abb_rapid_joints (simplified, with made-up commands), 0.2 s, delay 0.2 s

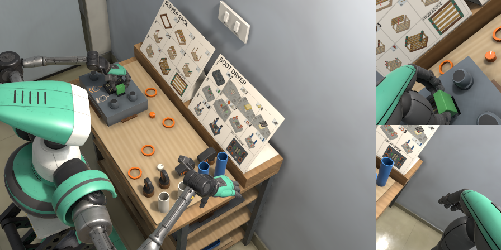R joints 57 106 -21 115 100 -74 20, 431 -411 1105, 0 0 -100, 100 0 0, 96, tips 15 -12 123, 21 106 124, 4 106 125, -13 107 122, -28 104 102. L joints 123 96 -117 122 67 -56 32, 474 379 895, 0 0 -100, -100 1 0, 35, tips 15 -21 124, 23 -71 125, 6 -71 126, -10 -43 56, -22 -42 51. Torso joints 202. Base. Camera -104 -943 2378, 38 51 -77, 84 -54 5
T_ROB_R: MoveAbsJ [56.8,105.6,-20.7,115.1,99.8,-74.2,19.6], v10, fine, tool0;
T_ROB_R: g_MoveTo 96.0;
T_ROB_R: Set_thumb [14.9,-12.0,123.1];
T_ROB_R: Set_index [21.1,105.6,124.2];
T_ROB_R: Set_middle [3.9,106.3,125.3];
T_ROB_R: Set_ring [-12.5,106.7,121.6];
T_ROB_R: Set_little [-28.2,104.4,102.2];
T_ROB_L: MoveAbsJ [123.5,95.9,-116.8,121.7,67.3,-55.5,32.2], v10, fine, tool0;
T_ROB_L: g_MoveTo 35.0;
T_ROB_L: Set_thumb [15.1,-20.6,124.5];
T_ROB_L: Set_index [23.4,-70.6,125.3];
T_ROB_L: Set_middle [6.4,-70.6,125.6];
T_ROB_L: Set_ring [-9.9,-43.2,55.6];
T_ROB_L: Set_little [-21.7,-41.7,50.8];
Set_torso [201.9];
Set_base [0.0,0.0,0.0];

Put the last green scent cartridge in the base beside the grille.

T_ROB_L: MoveAbsJ [122.5,95.8,-117.4,121.6,65.9,-54.4,33.4], v20, fine, tool0;
T_ROB_L: g_MoveTo 20.3;
T_ROB_L: Set_thumb [16.0,-35.1,121.5];
T_ROB_L: Set_index [22.5,-62.4,123.5];
T_ROB_L: Set_middle [6.0,-62.3,122.5];
T_ROB_L: Set_ring [-10.0,-43.5,55.4];
T_ROB_L: Set_little [-21.3,-41.7,50.8];
Set_base [0.2,0.0,0.0];
